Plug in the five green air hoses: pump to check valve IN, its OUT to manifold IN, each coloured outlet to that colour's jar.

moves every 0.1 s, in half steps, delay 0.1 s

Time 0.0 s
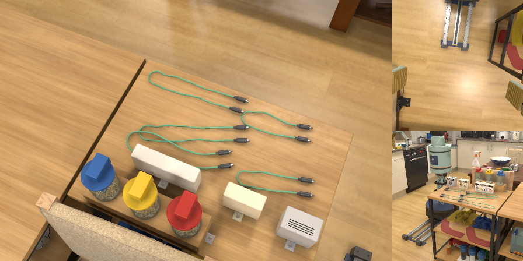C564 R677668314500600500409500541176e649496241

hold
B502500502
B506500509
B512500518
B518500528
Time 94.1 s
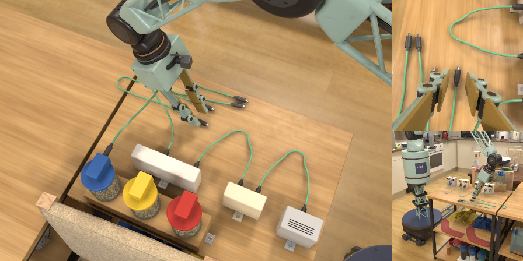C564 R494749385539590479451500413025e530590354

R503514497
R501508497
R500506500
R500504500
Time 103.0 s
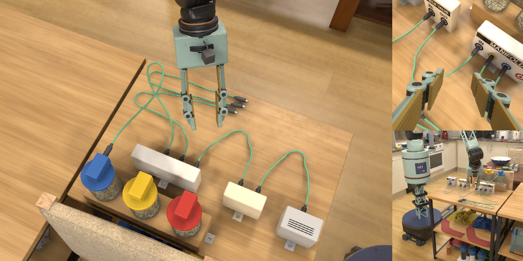C564 R501734374507586450401499484056e549568365

R518504527497464497500
R517504528497464497500
R514506527498462496500
R511508526498462496500
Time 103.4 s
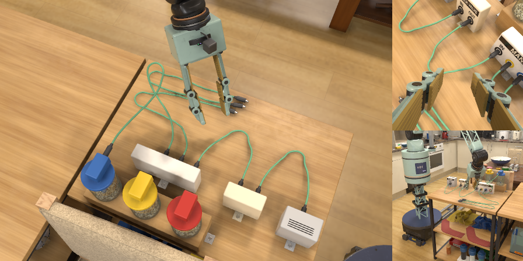C564 R506735380521585451409499458056e547575367

R509508525498462496500
R509510526498462496500
R507510525498462496500
R507510525499462498500
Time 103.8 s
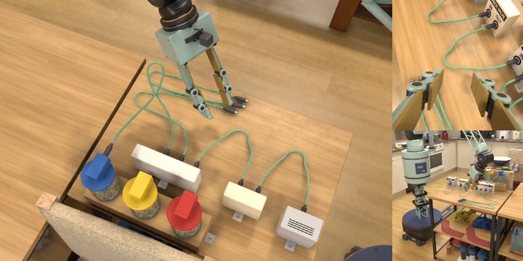C564 R508736386535583457424499436056e542583366

R505512526499462498500
R505510526500462496500
R505510526500462496500
R506510524500462496500
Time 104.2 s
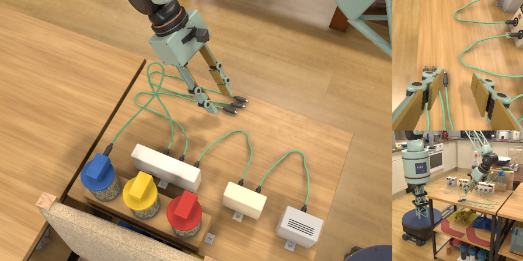C564 R509738391547582467444499417056e538589364

R507508521501468497500
R502508514501476497500
R501504508501486497500
hold
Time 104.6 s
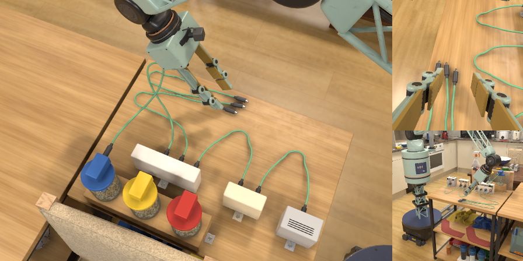C564 R510740395554581476461499408056e534593361

hold
R500500500
hold
R505512498502500499462
R515532494503498501500
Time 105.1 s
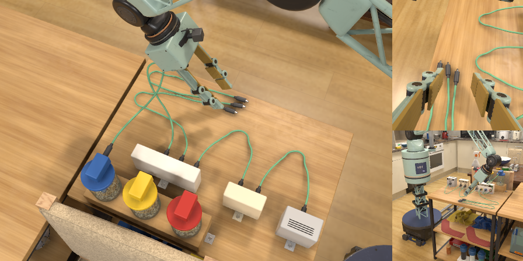C564 R510740396555581477463499407056e533593360

R522546490
R522546490
R516538493
R511528495
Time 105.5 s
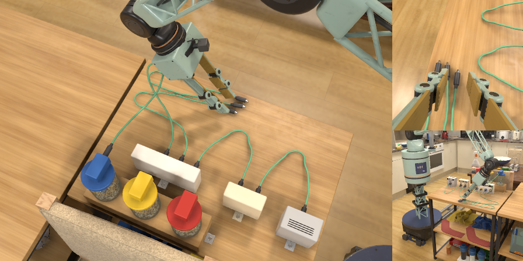C564 R514748394555581479463500407031e533596361

R507518497
R504512498
R502506499
R503504501
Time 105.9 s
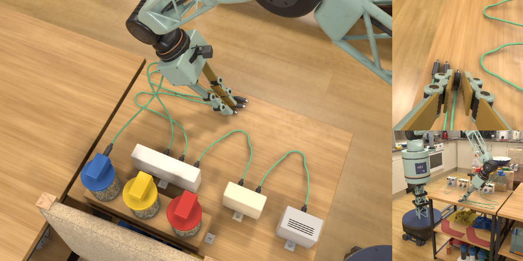C564 R515752393555581479463500407018e533598361

R503504501
hold
hold
R499502498500500500492
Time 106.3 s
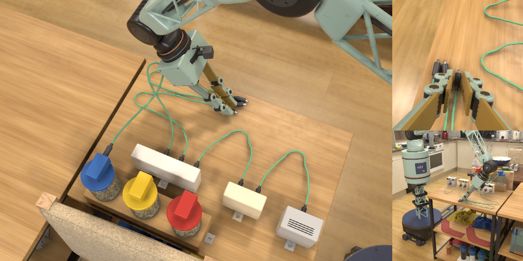C564 R516753393554581479463500407018e533598361

hold
hold
hold
hold
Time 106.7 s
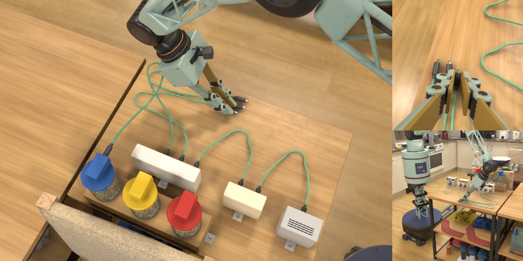C564 R516753393555581479463501407012e533598361

hold
R500502500500500500497
hold
hold
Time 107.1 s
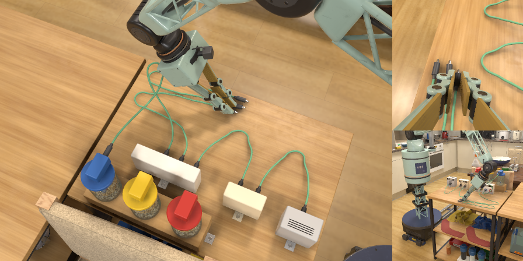C564 R516753393555581479463501407011e533598361

hold
R500490489
R501480478
R503484466
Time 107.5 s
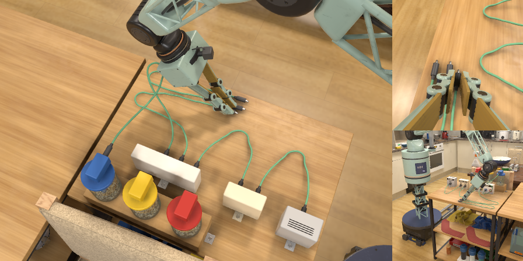C564 R516752392555581479463501407011e533597361

R503498462
R502512469
R500516480497500499510
R500512491
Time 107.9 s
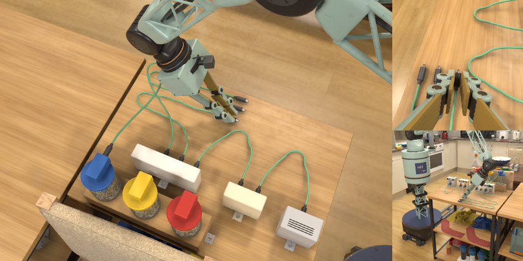C564 R516752385555581480464501407011e531592357

hold
hold
R499496503501500502528
R497478508
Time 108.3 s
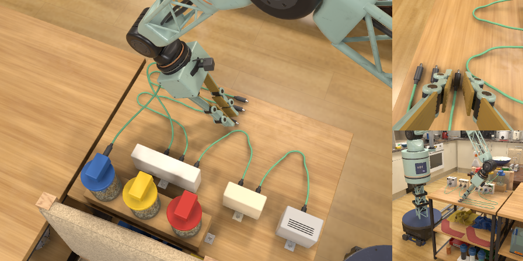C564 R516753384555581479464500407025e531594357

R495456518500496500500
R494450542500488500500
R498454560500484500500
R500464559499484498500
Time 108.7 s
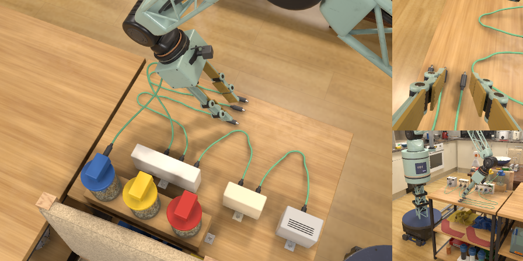C564 R515745390555582482469500405049e532589357

R501476541501488497500
R500490520
hold
hold
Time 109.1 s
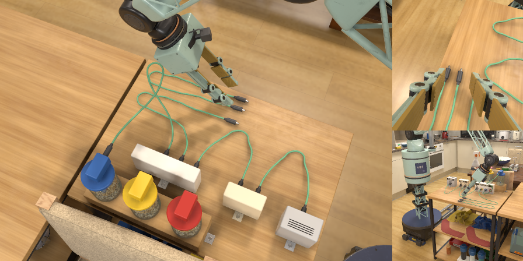C564 R515740398556581486475500403049e534588359

R500502500500498500500
hold
hold
R508522494500508500470
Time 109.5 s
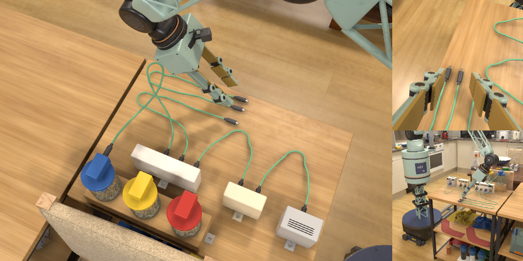C564 R515740398557581486476500403049e534588359

R517544488500514500500
R520554487499514498500
R517546488500510500500
R512534493
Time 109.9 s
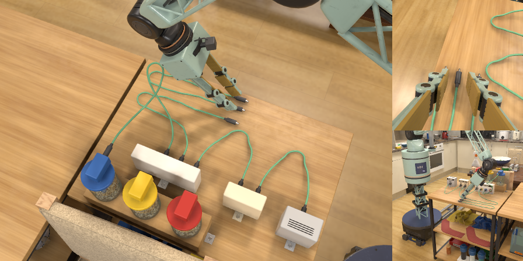C564 R519748396556581481468500405029e534593361

R509524496
R504514498
R502510499
R502506499
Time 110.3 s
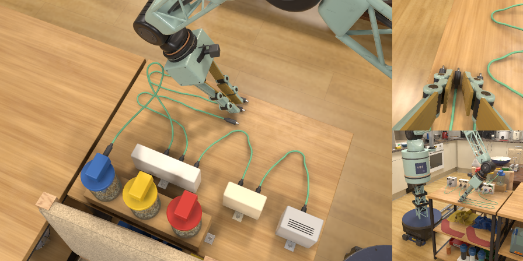C564 R520753395556581481467500406019e534596362

hold
R502502499
hold
R500500500500502500480
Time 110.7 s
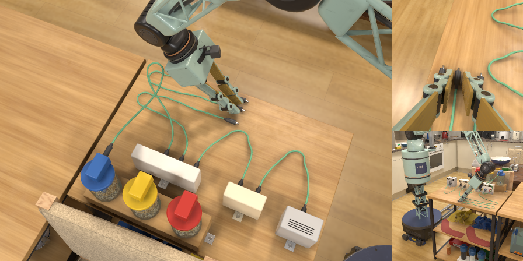C564 R521754395555581481467500406019e534596362

hold
hold
hold
hold
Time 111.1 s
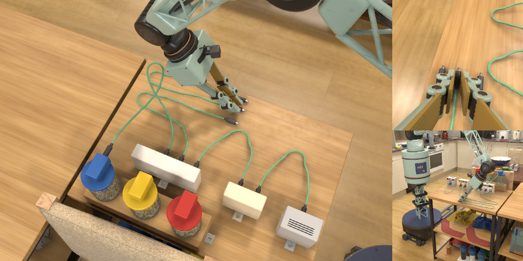C564 R520754395555581480466500406011e534596363

hold
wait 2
R493476499500504500500
R483454496500510500500
R478450490500522500500
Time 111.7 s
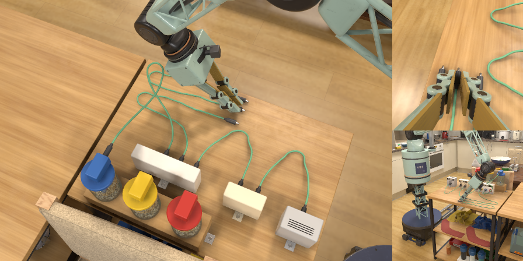C564 R520753395555581480465501406010e534595362

R481466482497534499500
R483476477497540499500
R482476475496540500500
R482474475498540501500
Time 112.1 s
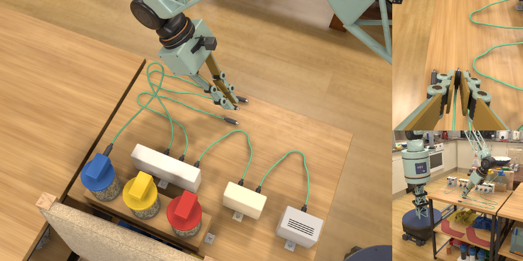C564 R516744391550581470447501415010e537591364

R482476475498540501500
R480476474496542502500
R478478475496542502500
R477482477496542502500
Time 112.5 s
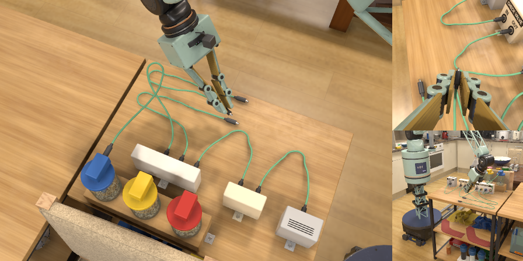C564 R512739386540581457426501433010e541587366

R474484476498540501500
R472486475498540501500
R469488474498540501500
R467492475499540503500
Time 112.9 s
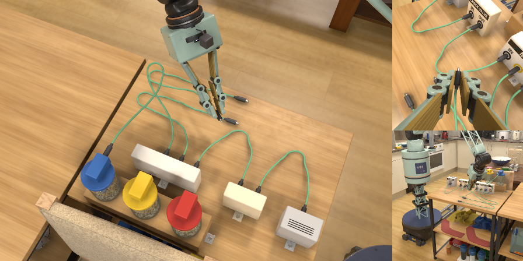C564 R506735381526581448410501457010e545583369

R465496476499540503500
R461498476499542503500
R459500476499542503500
R456502475499540503500
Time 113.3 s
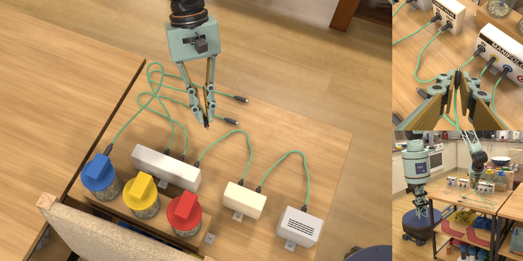C564 R499734376511581442401501484010e547578369

R454504474499540503500
R452506475499540503500
R450508476501540502500
R445514478501540502500
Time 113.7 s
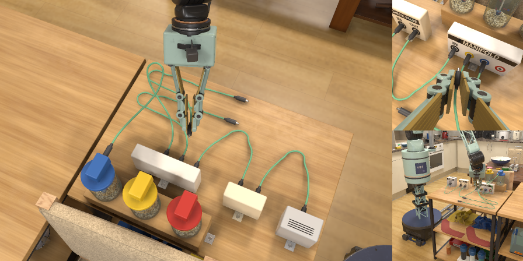C564 R489735370494581441401501512010e548575368

R434524485501540502500
R425540498501530502500
R422550506499520503500
R437548497
